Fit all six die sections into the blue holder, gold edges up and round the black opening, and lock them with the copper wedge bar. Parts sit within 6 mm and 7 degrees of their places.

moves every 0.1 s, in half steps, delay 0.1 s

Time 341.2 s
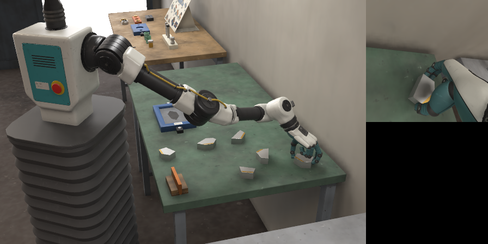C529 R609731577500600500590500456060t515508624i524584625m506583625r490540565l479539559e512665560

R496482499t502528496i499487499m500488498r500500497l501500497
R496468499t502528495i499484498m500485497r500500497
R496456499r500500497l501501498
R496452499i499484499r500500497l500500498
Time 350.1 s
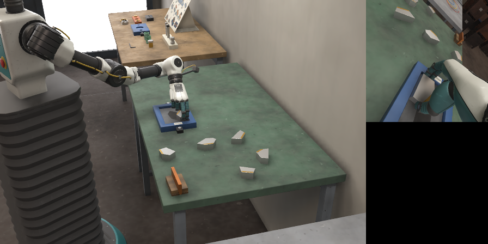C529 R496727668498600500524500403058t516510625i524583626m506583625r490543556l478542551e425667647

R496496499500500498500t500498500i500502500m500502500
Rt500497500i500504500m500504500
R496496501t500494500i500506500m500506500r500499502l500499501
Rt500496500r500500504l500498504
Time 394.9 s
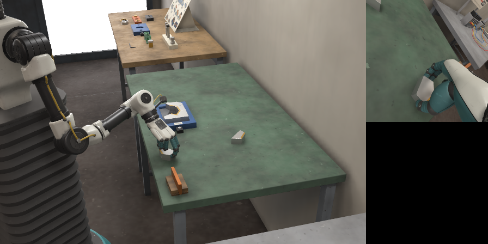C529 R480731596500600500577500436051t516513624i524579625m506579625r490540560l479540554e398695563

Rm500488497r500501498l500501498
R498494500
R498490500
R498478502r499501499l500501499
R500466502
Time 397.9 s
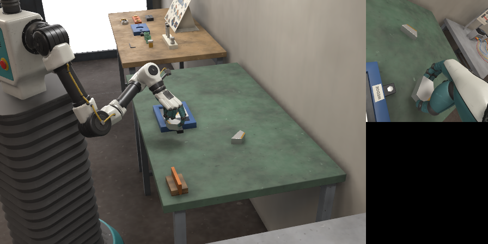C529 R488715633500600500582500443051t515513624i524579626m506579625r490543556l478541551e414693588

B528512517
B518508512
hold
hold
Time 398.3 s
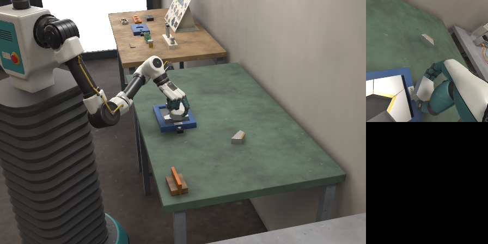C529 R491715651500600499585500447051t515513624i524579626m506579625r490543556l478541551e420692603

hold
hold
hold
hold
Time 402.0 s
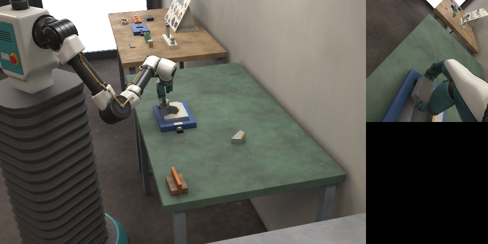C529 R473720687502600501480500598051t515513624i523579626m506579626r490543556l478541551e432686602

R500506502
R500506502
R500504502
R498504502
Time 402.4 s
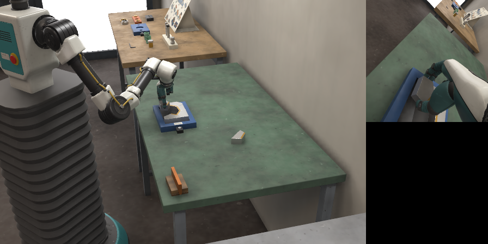C529 R473723688502600501480500598051t515513624i524579626m506579626r490543556l478541551e431687603

R498504502
R498506502
R495506503
R495506503
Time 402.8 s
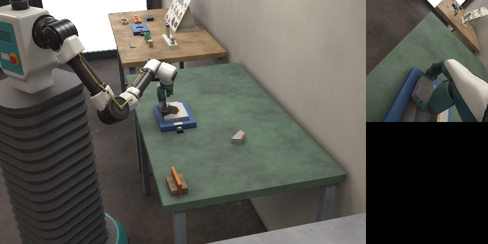C529 R473725688502600500480500598051t515513624i524579626m506579626r490543556l478541551e430687604

R498506502
R498502500
R498498500
hold
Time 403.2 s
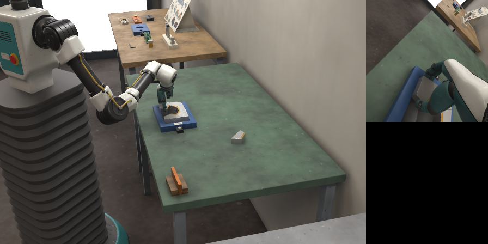C529 R473727688502600501480500598051t515513624i524579626m506579626r490543556l478541551e429688604

hold
R498498500498500502500t500517498i499491499m500492498
R500496500497500504500t500506500i500497500m500497500
R498496502499500504500t500499500i500501500m500501500
Rt500497500i500503500m500503500
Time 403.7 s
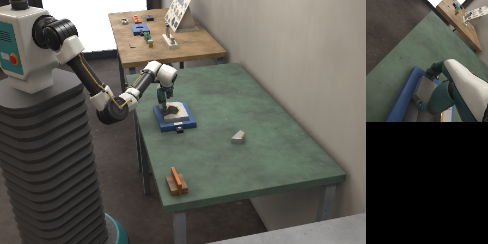C529 R473727688501600500480500598052t515512625i523579626m506579626r490543556l478541551e429688605

R498496500t500496500i500505500m500505500
Rt500496500i500505500m500505500r500498504l500500503
R498488502t500498500r500499504l500499503
R498480502r500498507l501498506
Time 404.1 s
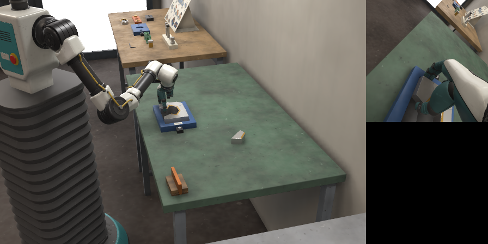C529 R473726688500600500480500598061t515508625i524584626m506584626r490542557l478541552e430688605

R498472502t500501500
R502468498500504500500r500500503l500500503
R521468483500518500500r500500502l500500502
R541472463500534500500r500500502
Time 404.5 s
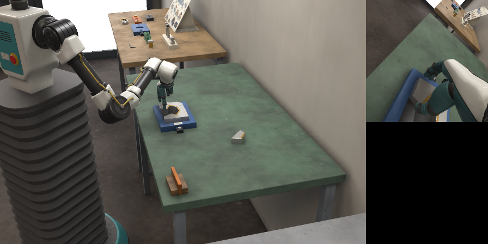C529 R473722688500600500481500598062t515508625i524585626m506586626r490541563l479539558e432686604

R566482442500554500500
R589490427500572500500r500500501l500500501
R598496420500578500500
R598498420500580500500
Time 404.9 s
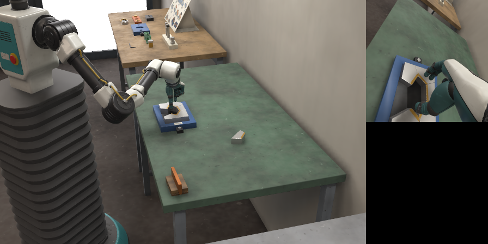C529 R487718677500600500518500598062t515508625i524585626m506586626r490541565l478539559e438676588

R600498419498582498500
R600498419498582498500
R600498419500582498500
R602498419500582498500
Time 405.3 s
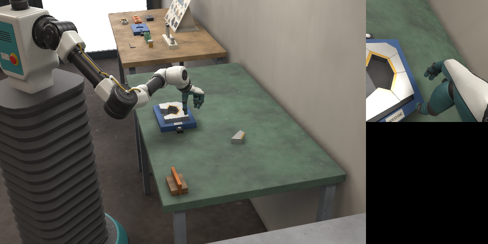C529 R508718659499600500570500572062t515508625i524585626m506586626r490541566l478539560e443665578

R602498417498582500500
R600498419498582500500
R602498417498584498500
R598500420498580498500
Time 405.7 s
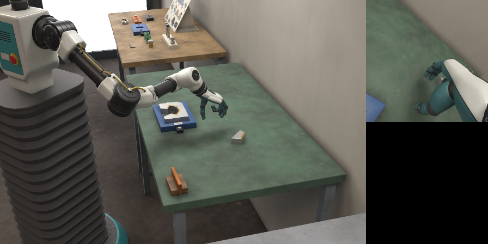C529 R531718642499600501598500520062t515508625i524585626m506586626r490541566l478539560e445666583

R582506430498570500500
R566510444498558500500
R550518456496546499500
R530528474496530499500
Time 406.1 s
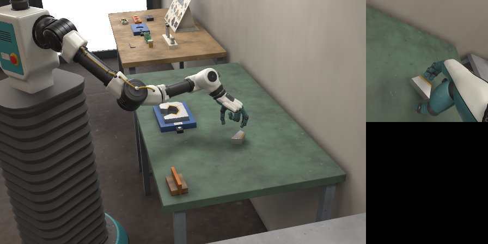C529 R550719626500600501595500469062t515508625i524585626m506586626r490541566l478539560e451669601

R512528489498514500500
R500516498
hold
hold
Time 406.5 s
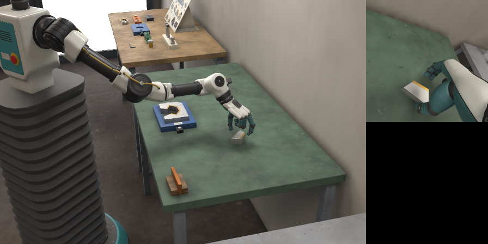C529 R555724622500600500590500456062t515508625i524585626m506586626r490541566l478539560e453668612

hold
hold
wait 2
R494496499
R494496499500502500500
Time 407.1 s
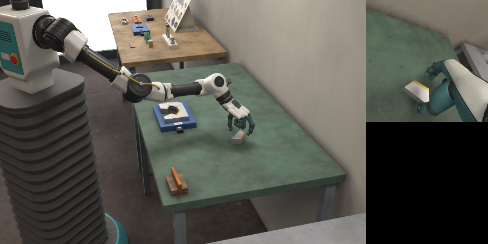C529 R554724623500600500590500456062t515508625i524585626m506586626r490541566l478539560e453668612

hold
hold
R498504502t500504500i500496500m500495500
R498512502t500509500
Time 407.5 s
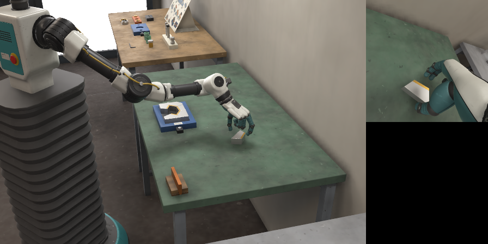C529 R554724623500600500589500455062t515508625i524585626m506586626r490541566l478539560e453669612

R498518502t500504500i500496500m500494500
R498520500t500503500i500495500m500494500
R496516499t500503500i500495500
R494510499t500502499i500499499m500498499
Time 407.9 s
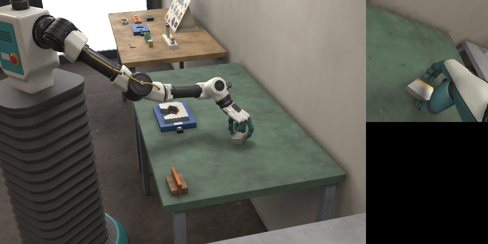C529 R555729623500600500589500455049t515514625i524579626m506577626r490541566l478539560e453669615

R496502499t501510498i500496499m500495498r500500499l501500498
Rt500502500i500498500m500498500r500499500l501500500
Rt500507500i500495500m500496500r500500498l500500499
Rt500496501i500501501m500503501r500500501l500500501
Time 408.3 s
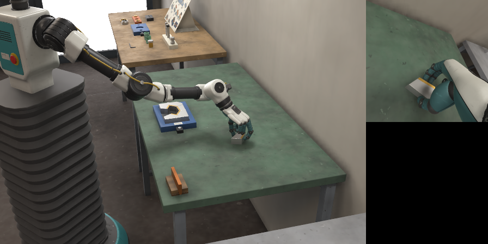C529 R555731623500600500589500455038t515521624i523575625m506573625r490540565l479539559e453669617

hold
Ri500502500
hold
R496494497
hold
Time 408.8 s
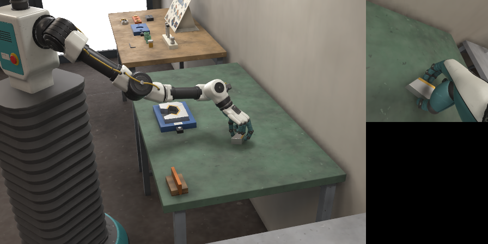C529 R555731623500600500589500455044t515517625i524576625m506576625r490540566l479539560e453669617

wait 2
R496494499t500506500i500495500m500495500
hold
Rt500506500i500495500m500495500
Rt500502500i500495500m500495500
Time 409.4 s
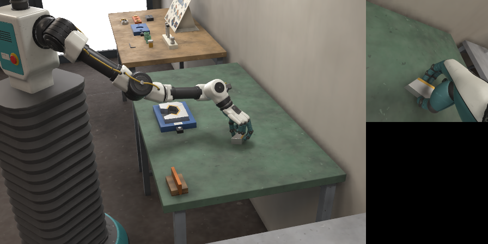C529 R555730622500600500589500455036t515521625i524572625m506573626r490540566l479539560e453669616

Rt499500500i500495500m500495500
Rt500501500i500499500m500499500
Rt500510498i500497499m500496498r500500499l500500499
Rt501519495i499494498m500493497r500500497l500500497
R496490499t502524493i499490497m500490496
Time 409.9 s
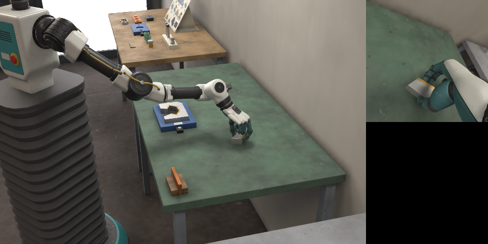C529 R555730622500600500589500455031t515523625i524569625m506569625r490540565l479539559e453669616

R496482499r500500497l501501497
R496468499i499489497m499489496r500500497
R496456499r500500497l501501498
R492440503500498500500r500500497l500500498
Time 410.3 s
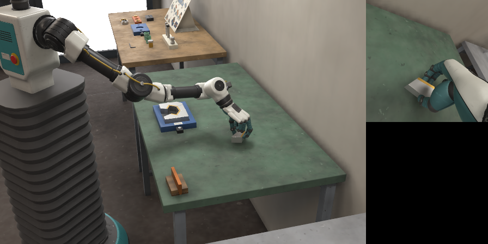C529 R555727623500600500589500455029t516524624i524569625m506569625r490540561l479540555e453669615

R481434509500496500500
R456444524500488500500r500501497l500500498
R434462539500482500500
R414476551500476500500
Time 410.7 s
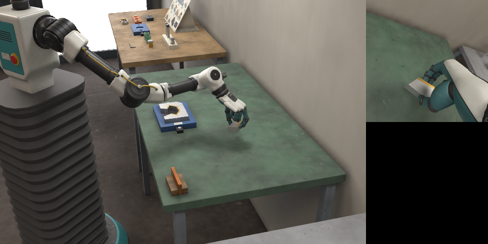C529 R549717626500600500592500460029t516524624i524569625m506569625r490541558l479540553e451669605

R403486560502472500500r499501499l500501498
R397494563502470502500
R394496566500470502500
R394496566500468502500r500501499
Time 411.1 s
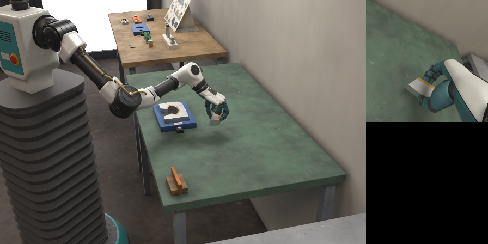C529 R529716639501600500598499480029t516524624i524569625m506569625r490542557l478541551e444672590

R396496569502468502500
R396494569502470502500
R396496567500470502500
R394496568500468500500
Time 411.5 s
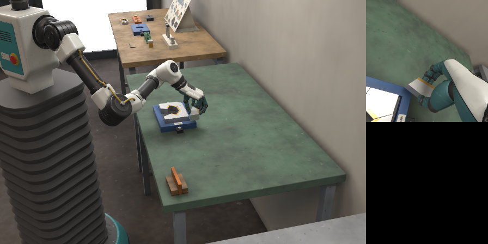C529 R507715653500600500600500502029t516524624i524569625m506569625r490542556l478541551e435678587

R396496567500470500500
R398496565500470500500
R411496561500474502500
R427500551502478502500
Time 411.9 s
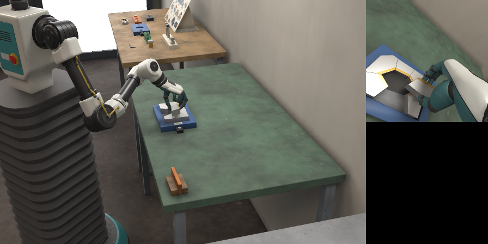C529 R485716666501600499597499524029t516524624i524569625m506569625r490542556l478541551e418692597

R449504533502484500500
R469504518500490500500
R487500506
hold
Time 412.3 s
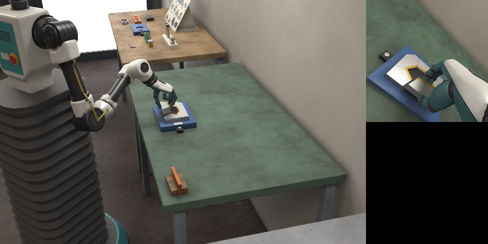C529 R476717672500600500594500534029t516524624i524569625m506569625r490542556l478541551e405698606

hold
hold
hold
R497494504
R499496504
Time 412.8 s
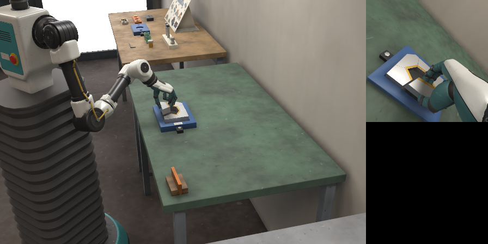C529 R476717672500600500594500534029t516524624i524569625m506569625r490542556l478541551e405697606

R499498504
hold
hold
hold
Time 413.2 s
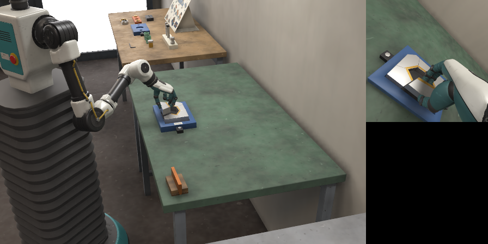C529 R476718673500600500594500534029t516524624i524569625m506569625r490542556l478541551e405698607

hold
R496498499500498500500
R496502499
R496506499500498500500
R498506502
R500506502
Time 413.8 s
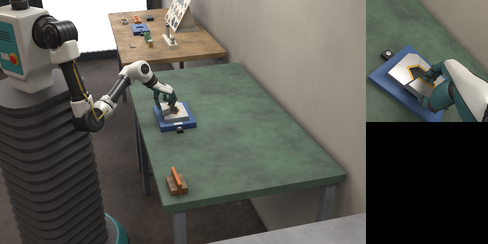C529 R476719672500600500594500535029t516524624i524569625m506569625r490542556l478541551e404698606

R502504502
R502504502
R504504503
R502504502
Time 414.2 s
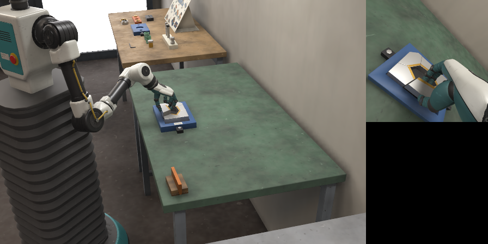C529 R476722673500600500594500535029t516524624i524569625m506569625r490542556l478541551e404698605

R500506502
R498506502
R496506501
R496504501
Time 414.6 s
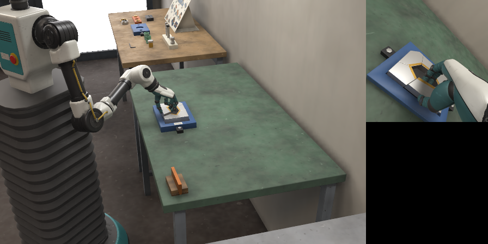C529 R477724673500600500594500535029t516524624i524569625m506569625r490542556l478541551e404698605

R496506499
R498506500
hold
R498498502
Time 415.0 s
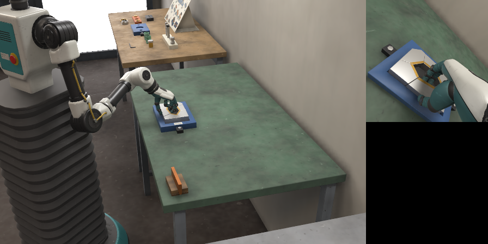C529 R476726673500600500594500535029t516524624i524568625m506569625r490542556l478541551e403698605

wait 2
Rt501513497i499493499m500493498
Rt500502500i500499500m500499500
R498496502t500498500i500502500m500502500
Rt500497500i500504500m500504500
Rt500497500
R498496502
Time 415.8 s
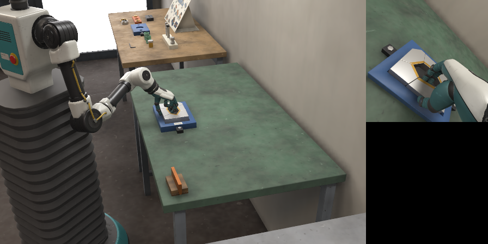C529 R476726673500600500594500535035t515522624i524571625m506572625r490542556l478541551e403698605

R498488502i500501500m500501500r500500503l500500503
R498480502t500499500i500501500r500499504l500499503
R498474500r500500505l501498506
R500468502r500499505l500499504
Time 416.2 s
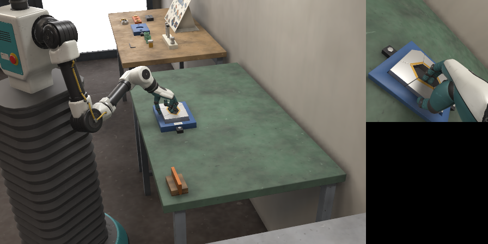C529 R476725673500600500594500535039t515520625i524573625m506574626r490542559l478541553e403698606

R500470502r500500503l500500503
R498476502r500500502l500500502
R498486502r500500502
R498492502
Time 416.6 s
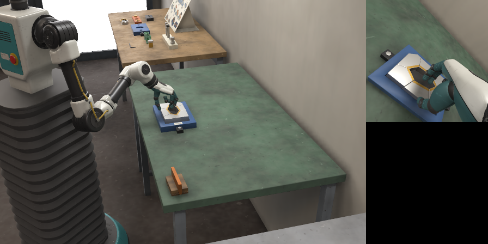C529 R476719673500600500594500535039t515519624i524574625m506574626r490542563l478540558e405697606

Rr500499501l501500501
Rr500499501
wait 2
R500498502l500499501
hold
R500498500
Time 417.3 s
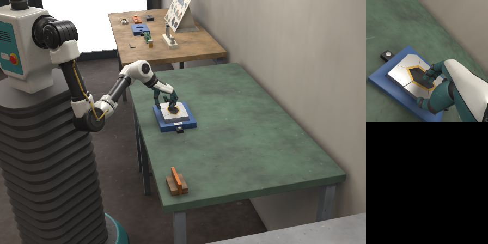C529 R476719673500600500594500535039t515519624i524574625m506574626r490540566l479539560e405697606

hold
hold
hold
B500500497
B500500489
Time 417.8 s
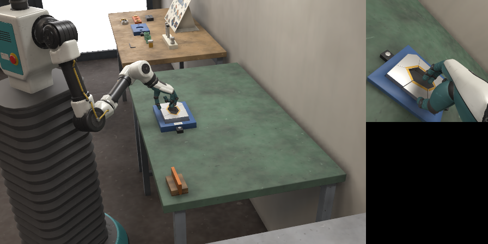C529 R476719673500600500594500535039t515519624i524574625m506574626r490540566l479539560e406697606

B500500477
B500500465
B500500454
B501500443
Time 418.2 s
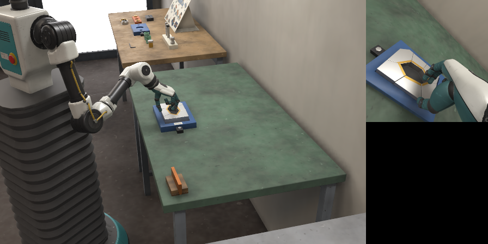C529 R478719665500600500596500529039t515519624i524574625m506574626r490540566l479539560e403697602

B501500434
B500500429
B500500425
R498496502 B501500423
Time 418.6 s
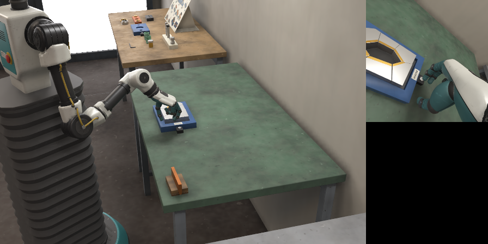C529 R480719640500600500599500510039t515519624i524574625m506574626r490540566l479539560e395697593

B501500421
B500500423
B500500429
B500500434
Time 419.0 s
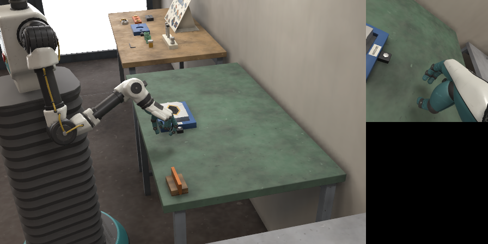C529 R476719611500600500599500487039t515519624i524574625m506574626r490540566l479539560e382697584

B500500443
B500500451
B501500462
B501500474
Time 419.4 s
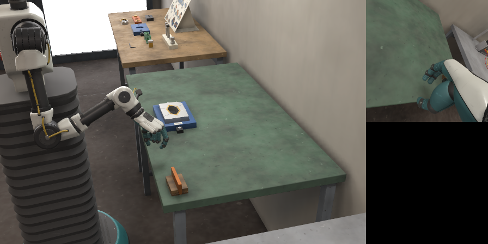C529 R469718589500600500595500470039t515519624i524574625m506574626r490540566l479539560e372697580

B500500487
hold
hold
R500496500t500502500i500499500m500498500 B500500500
